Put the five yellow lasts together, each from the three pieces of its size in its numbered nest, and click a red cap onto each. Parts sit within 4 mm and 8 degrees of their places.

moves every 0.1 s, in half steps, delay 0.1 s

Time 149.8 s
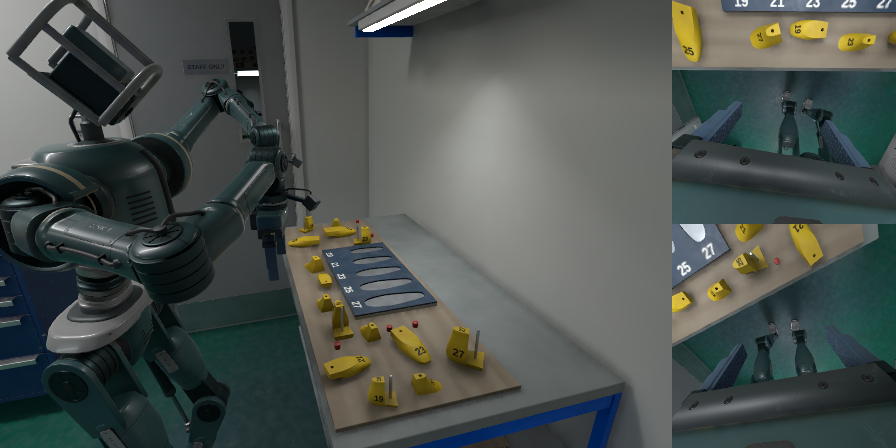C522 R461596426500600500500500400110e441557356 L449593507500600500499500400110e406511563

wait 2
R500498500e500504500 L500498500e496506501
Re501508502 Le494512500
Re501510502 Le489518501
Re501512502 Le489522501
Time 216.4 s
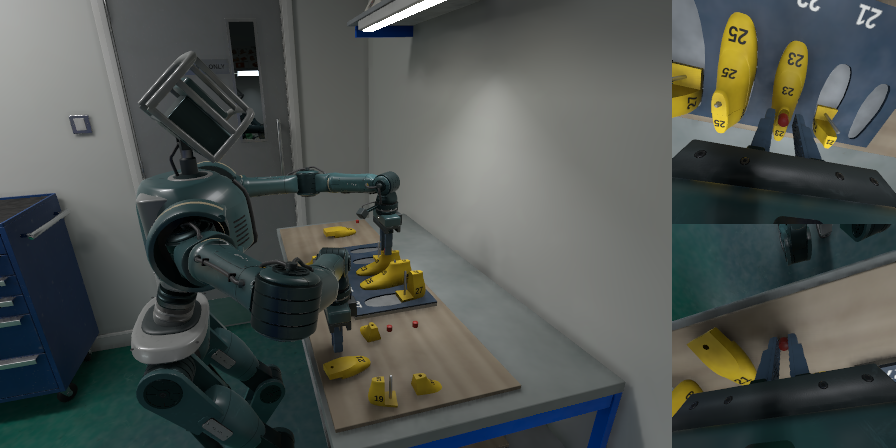C522 R491649423499600500484500599013e476572353 L533630509500600500478500598025e473583554

R512456519 L493448517
R533452551 L478456559
R557458583 L460484599500498500540
R568460603e577462599 L452508625499498502540
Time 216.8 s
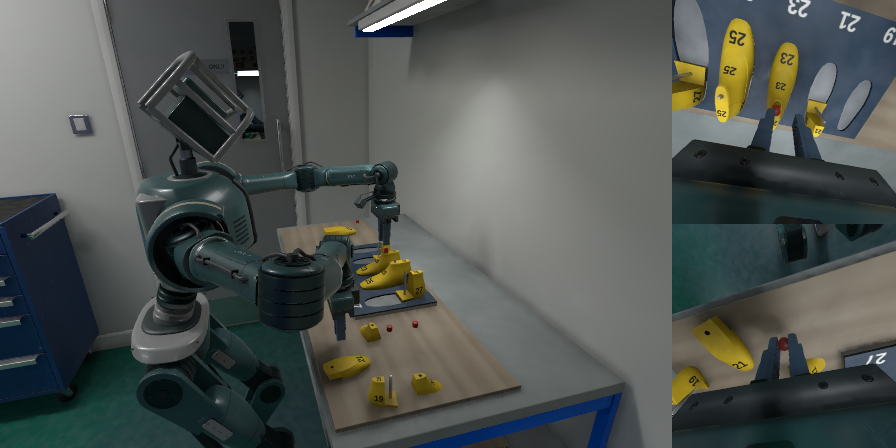C522 R493643426500600500484500599012e479569356 L532623512500600500478500598025e471580558

R569462606 L448520627499498502540
R570462604 L447522626500498500538
R569462601 L447522626500498500500
R569462601 L448522627499498502500
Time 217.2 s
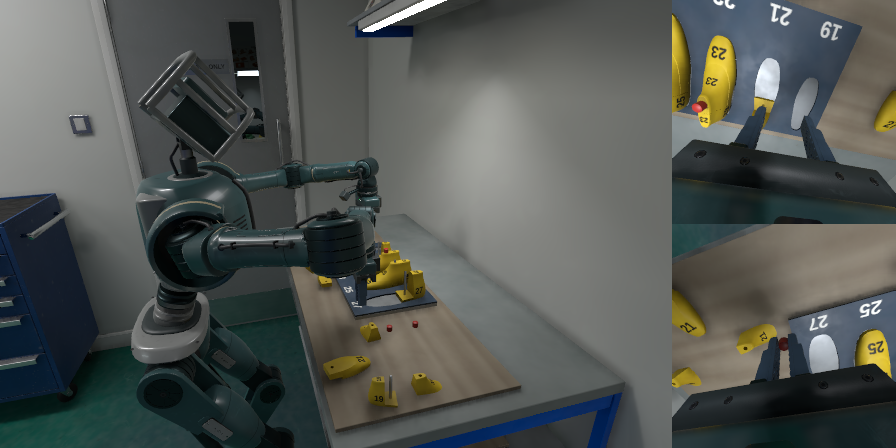C522 R507634447499600499484500599012e494563378 L522624537501600500477500597049e456582579

R571462602 L449524627501496503500
R571462602 L449522627
R569464601 L448522627500498500500
R565468597 L448522627500498500500
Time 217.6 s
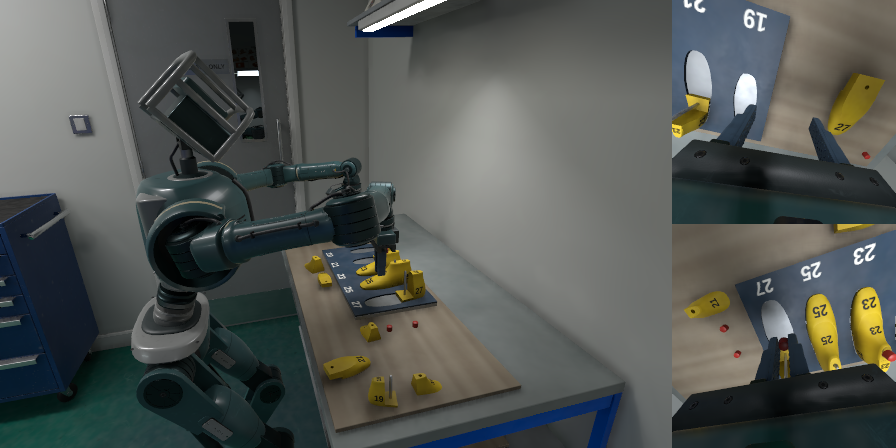C522 R521626469499600500484500599012e501561401 L510629564500600500475500597074e438584592

R557476583 L451524619
R536502550 L466528584
R517524519 L481534546
R507524499 L495524518
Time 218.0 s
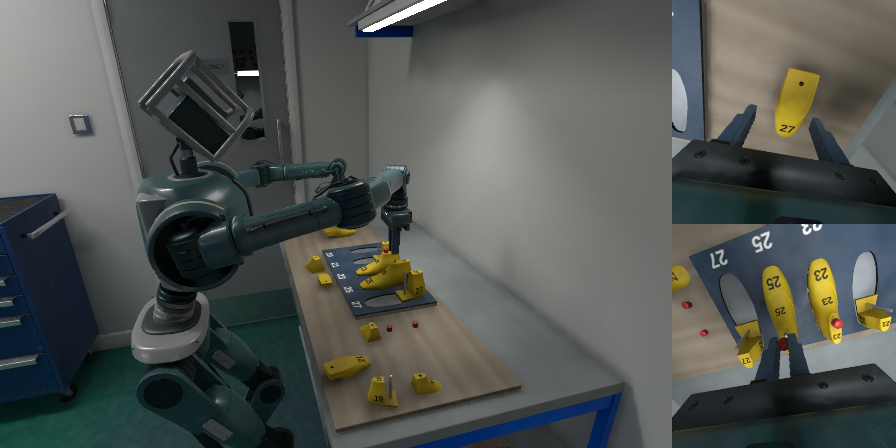C522 R534621489499600500484500599012e502562421 L499635592500600500474500596074e424585598

R502510497 L499508506
hold
hold
hold
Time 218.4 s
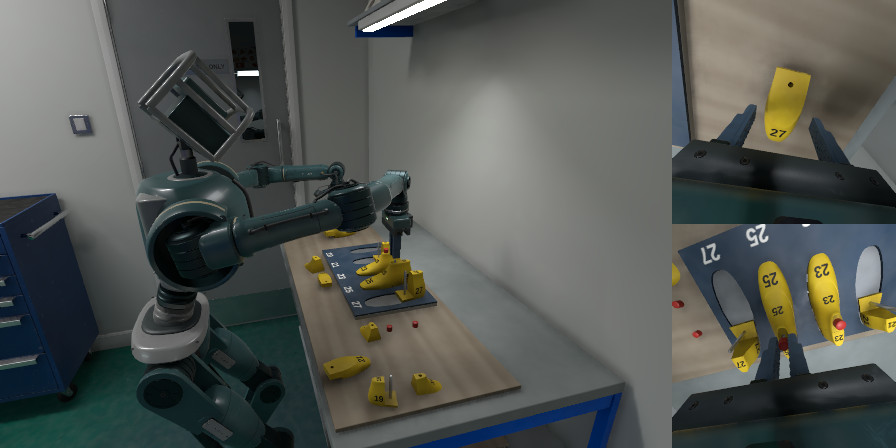C522 R535624489499600500484500599012e502564422 L498638594500600500474500596074e423586598

hold
R500506500 L501510498
R500512500 L501518498
R500516500 L500522500
R500516500 L500522500
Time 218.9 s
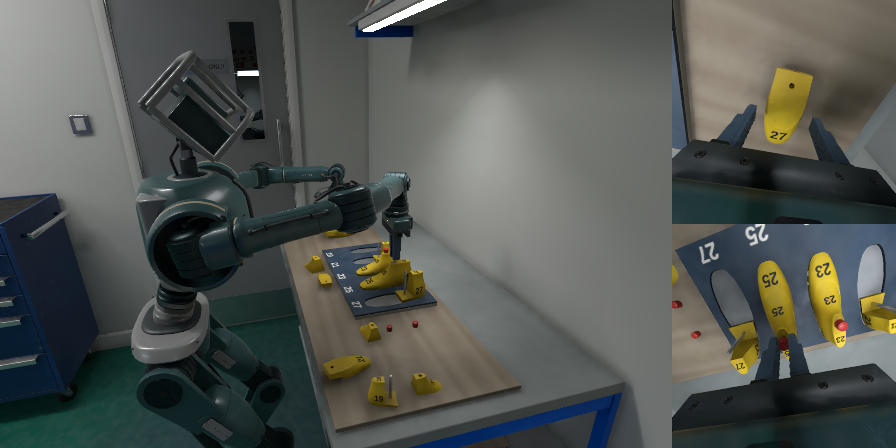C522 R535625489499600500484500599012e502564422 L498640594500600500474500596074e423586598

R500522500 L500520500
R500528500 L500518500
R500522500 L500516500
L500516500
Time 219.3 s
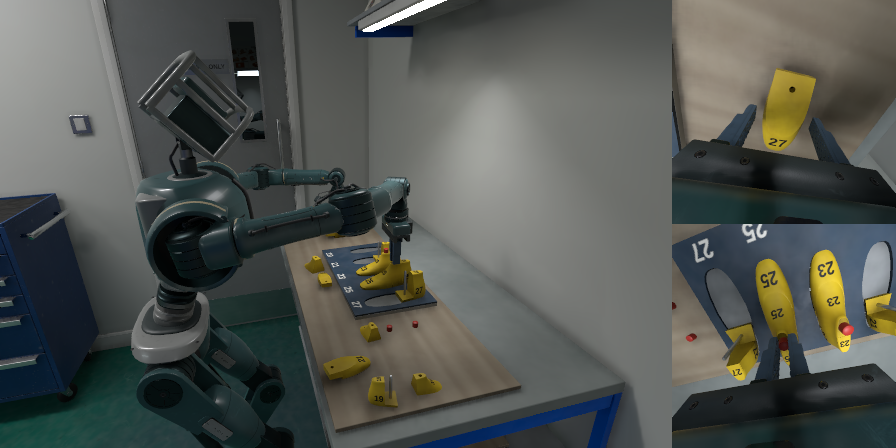C522 R535628489500600500484500599013e502566422 L498644594500600500474500596074e423587598

R500510500 L502516501
R500502500499500502513 L502514501500500500472
hold
R500500500 L500502500
